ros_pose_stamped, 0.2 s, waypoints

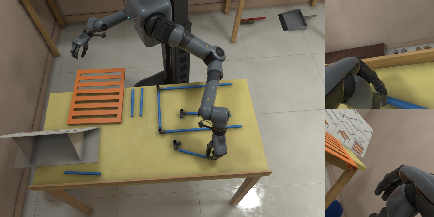R 465 -173 786, 52 26 -82, 74 36 58, 35, tips 16 21 123, 26 72 124, 6 72 124, -13 40 67. L 118 766 808, 36 -9 -93, -9 -99 6, 0, tips 17 -39 123, 24 -50 123, 6 -44 67, -13 -41 59. Base. Camera 454 1108 2051, -18 -47 -86, -89 46 -6
right_pose: {position: {x: 0.4646, y: -0.1726, z: 0.7856}, orientation: {x: 0.506, y: 0.808, z: 0.257, w: 0.158}}
right_gripper: {position: 0.0348}
right_thumb: {thumb_x: 0.0163, thumb_y: 0.0208, thumb_z: 0.1233}
right_index: {index_x: 0.0258, index_y: 0.0720, index_z: 0.1243}
right_middle: {middle_x: 0.0056, middle_y: 0.0724, middle_z: 0.1241}
right_ring: {ring_x: -0.0131, ring_y: 0.0401, ring_z: 0.0665}
left_pose: {position: {x: 0.1182, y: 0.7655, z: 0.8081}, orientation: {x: 0.981, y: -0.038, z: 0.186, w: 0.038}}
left_gripper: {position: 0.0000}
left_thumb: {thumb_x: 0.0170, thumb_y: -0.0394, thumb_z: 0.1225}
left_index: {index_x: 0.0238, index_y: -0.0503, index_z: 0.1233}
left_middle: {middle_x: 0.0056, middle_y: -0.0439, middle_z: 0.0667}
left_ring: {ring_x: -0.0134, ring_y: -0.0414, ring_z: 0.0593}
base: {forward: 0.0000, left: 0.0000, turn_left: 0.000}

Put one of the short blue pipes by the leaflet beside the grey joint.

right_pose: {position: {x: 0.4649, y: -0.1727, z: 0.7856}, orientation: {x: 0.507, y: 0.808, z: 0.257, w: 0.156}}
right_gripper: {position: 0.0345}
right_thumb: {thumb_x: 0.0165, thumb_y: 0.0209, thumb_z: 0.1233}
right_index: {index_x: 0.0262, index_y: 0.0720, index_z: 0.1252}
right_middle: {middle_x: 0.0056, middle_y: 0.0731, middle_z: 0.1242}
right_ring: {ring_x: -0.0133, ring_y: 0.0402, ring_z: 0.0657}
left_pose: {position: {x: 0.1251, y: 0.7633, z: 0.8309}, orientation: {x: 0.980, y: -0.043, z: 0.189, w: 0.038}}
left_thumb: {thumb_x: 0.0180, thumb_y: -0.0464, thumb_z: 0.1205}
left_index: {index_x: 0.0238, index_y: -0.0433, index_z: 0.1213}
left_middle: {middle_x: 0.0056, middle_y: -0.0439, middle_z: 0.0658}
left_ring: {ring_x: -0.0134, ring_y: -0.0424, ring_z: 0.0583}
